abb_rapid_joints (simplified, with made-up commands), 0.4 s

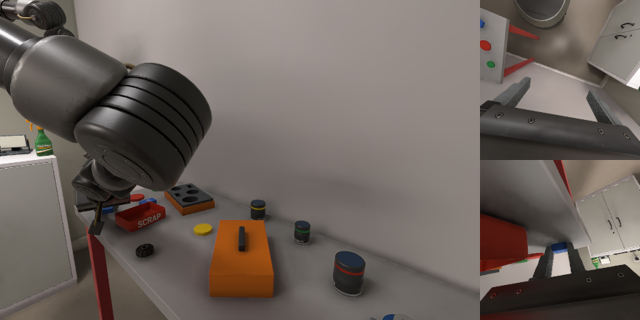R joints 48 55 -98 126 -7 -25 53, 381 -125 17, 33 70 -63, -90 43 0, 27. L joints 129 39 -117 113 -78 28 160, 478 290 316, 0 0 -100, 0 100 0, 110. Torso joints 686. Base. Camera 107 -760 289, 80 55 -22, 57 -82 1
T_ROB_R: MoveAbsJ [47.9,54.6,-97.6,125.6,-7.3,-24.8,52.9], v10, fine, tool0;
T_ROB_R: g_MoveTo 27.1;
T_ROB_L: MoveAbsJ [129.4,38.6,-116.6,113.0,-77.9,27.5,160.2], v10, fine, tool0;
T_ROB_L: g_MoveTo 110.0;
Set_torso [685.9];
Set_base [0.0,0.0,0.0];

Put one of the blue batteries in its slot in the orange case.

T_ROB_R: MoveAbsJ [54.5,54.3,-97.2,132.2,-15.6,-36.2,49.7], v100, fine, tool0;
T_ROB_R: g_MoveTo 21.2;
